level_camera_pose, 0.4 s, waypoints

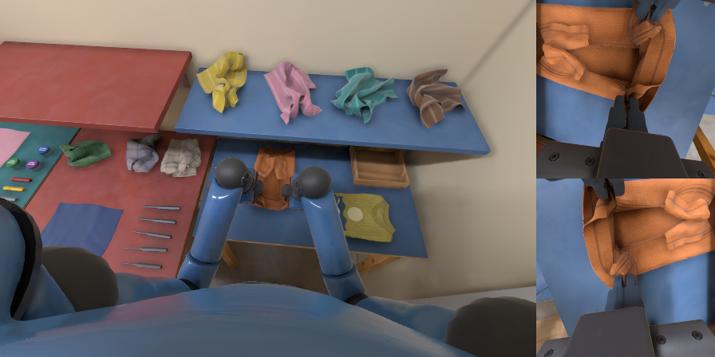R 75 660 326, -13 95 29, 10 -28 95, 4. L -44 660 342, 18 95 26, -10 28 -96, 6. Base. Camera 1561, 0 86 52, 100 0 0
R519665331487595529510472595004 L489665335518595526490528404006 B500500500

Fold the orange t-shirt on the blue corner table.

R519665332487594530510471595001 L489665336518595526490528405007
